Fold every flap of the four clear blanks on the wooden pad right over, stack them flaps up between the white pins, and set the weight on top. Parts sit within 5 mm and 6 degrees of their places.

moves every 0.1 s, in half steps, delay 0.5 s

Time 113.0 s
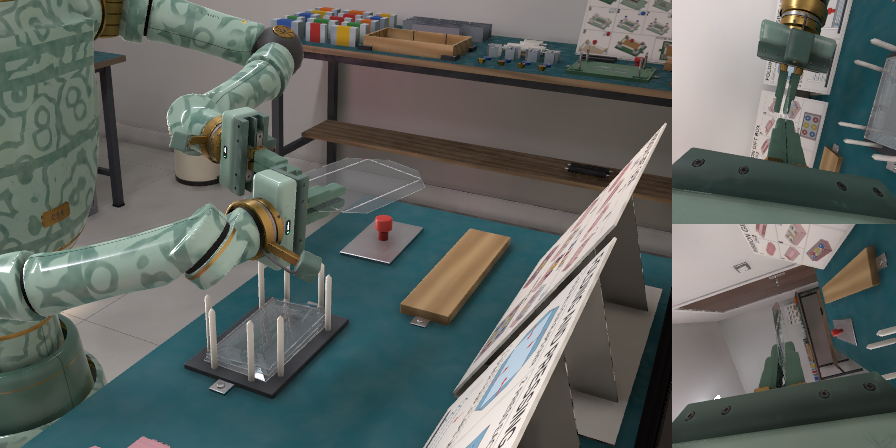C524 R503595483566501575494600503000e396607446 L490594494572511431491599508000e477574598

hold
hold
L499500518498498496500
L500502548494496492500
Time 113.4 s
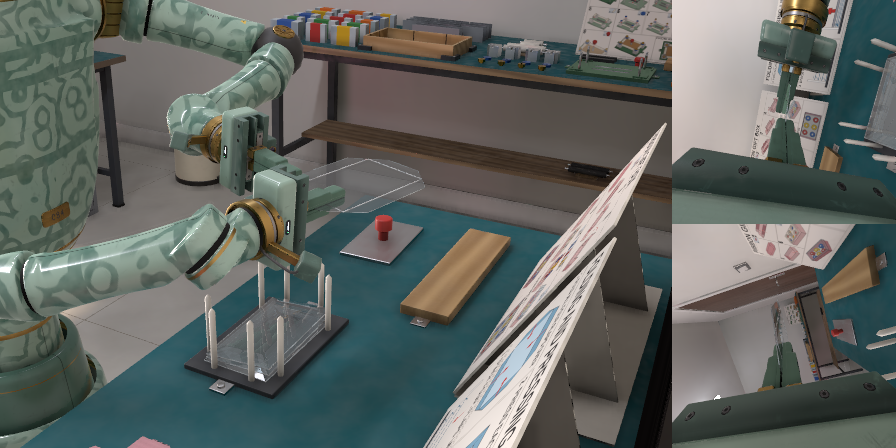C524 R503595483566501575494600503000e396607446 L490594494572511431491599507000e477574598

L511514568492496492500
L527532571e489500567
L547540558e491488556
L572534543e494480544
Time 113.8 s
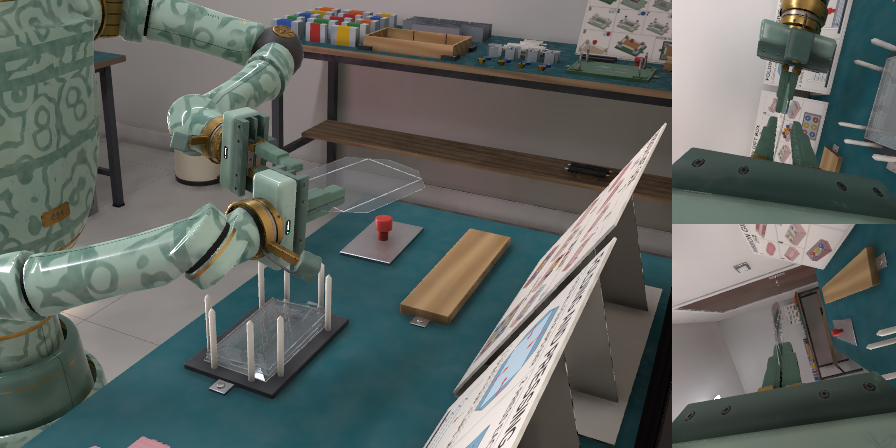C524 R503595483566501575494600503000e396607446 L490594495572511431492599507020e477574598

L588524534e496476534
L594514536e497474530
L589504530e499474520
L587498520e502480506
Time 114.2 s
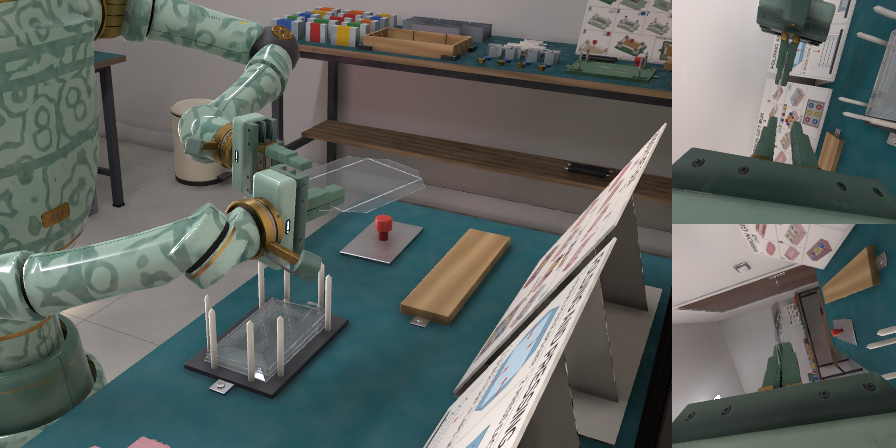C524 R503595483566502575494600503000e396607446 L494599509574505433496600503020e474576610

L568486503502498500496e506482494
L535468486e509480486
L511456477500500500500e509476486
L497460480
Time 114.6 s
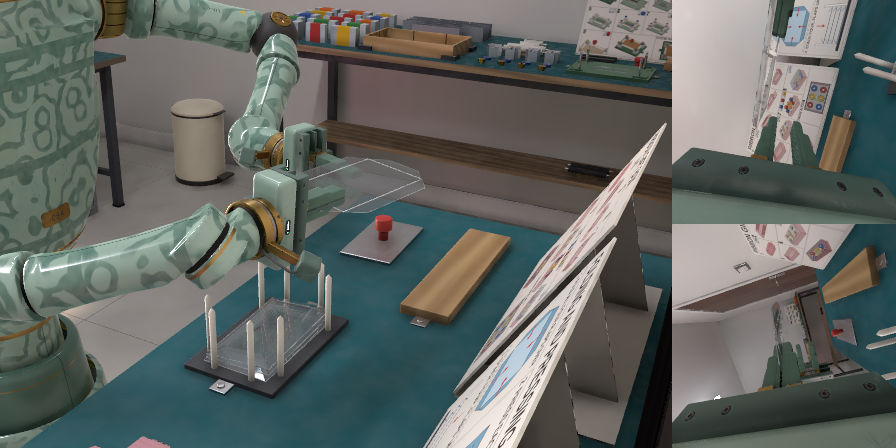C524 R503595483566502575494600503000e396607446 L513604516574505433496600503020e473571618

L489470484
L483480483
L481492479
L479502477
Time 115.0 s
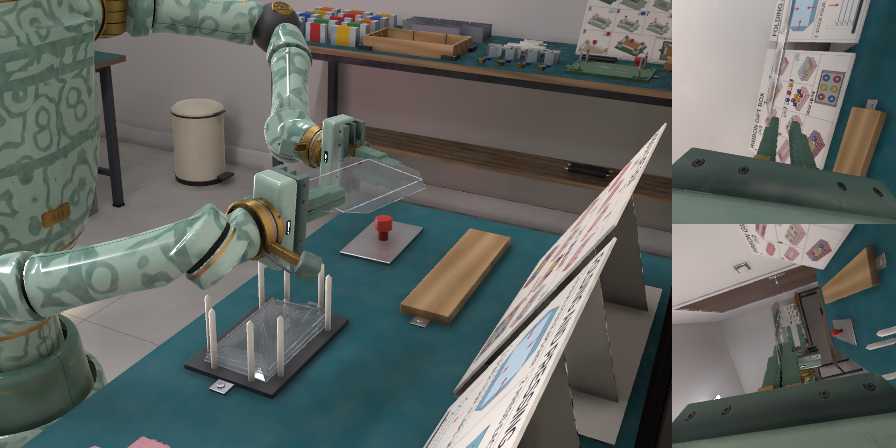C524 R503595483566501575494600503000e396607446 L525599516574505433496600504016e474566618

L481506483
hold
hold
hold
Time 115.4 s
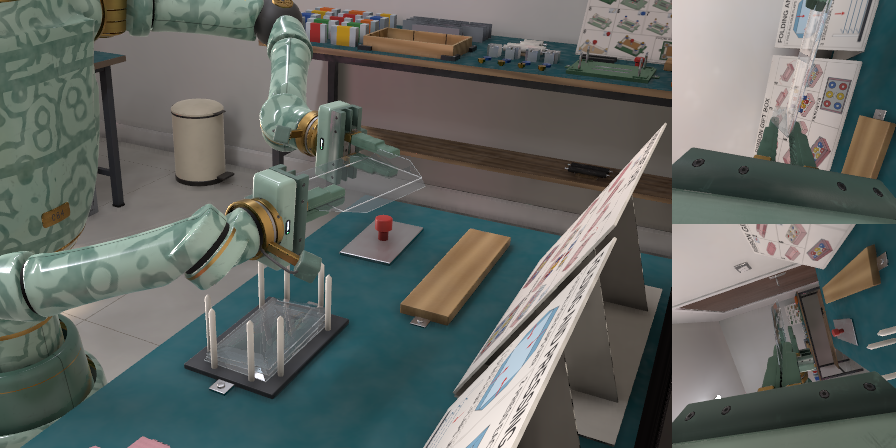C524 R503594483566501575494600504000e396607446 L523594512574505433496600503016e476564616

L498500500500500500484
hold
hold
hold
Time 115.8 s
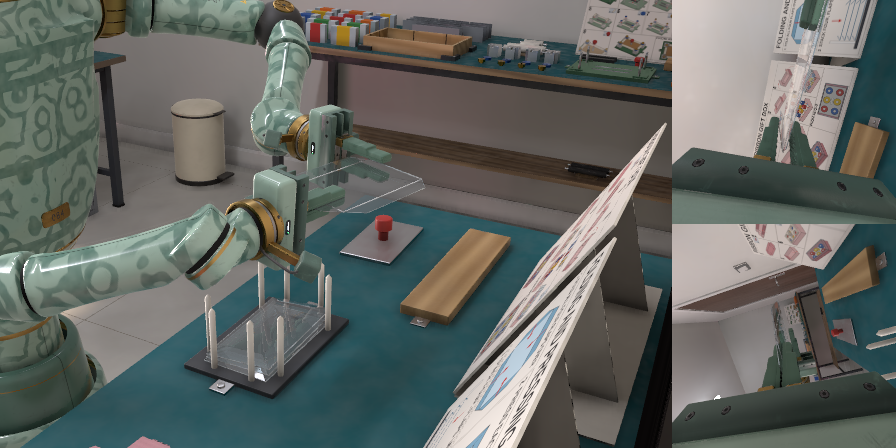C524 R503595483566502575494600503000e396607446 L521595509574505433496600503016e476565613

hold
hold
hold
hold
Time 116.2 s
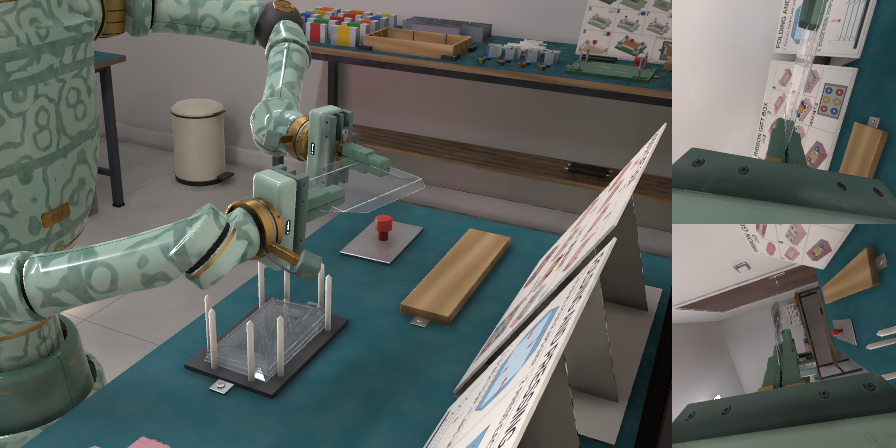C524 R503595483566501575494600503000e396607446 L520595509574506433496600504001e476565613

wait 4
L500498500500500500519
hold
hold
hold
L474498507
L433494519e493504522
L401494523e491512522
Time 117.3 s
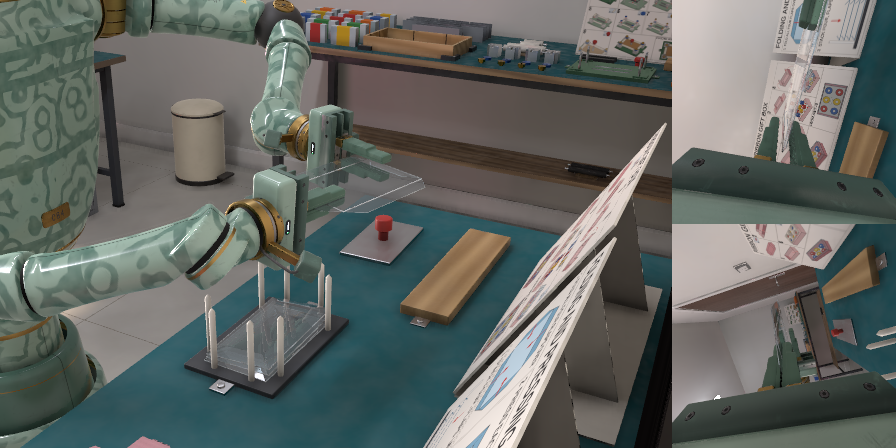C524 R503595483566501575494600503000e396607446 L521595509574506433496600504020e476565613

L391498517e492524510
L408516494e497540484
L440546467e500552452
L471548445498500500500e503548434
